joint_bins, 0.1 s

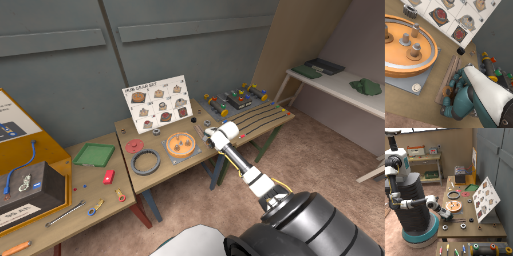R joints 4 35 99 26 -62 16, 474 -423 7, 0 1 -100, 99 -15 0, 16, tips 17 24 107, 17 66 108, 6 44 68, -9 40 60, -21 39 55. Torso joints 305. Base. Camera 93 -49 662, 58 -39 -72, -53 -85 3

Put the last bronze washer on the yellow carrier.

128 128 128 128 128 128 2 128 128 128 128 128 128 128 128 127 128 128 127 128 129 127 128 128 128 128
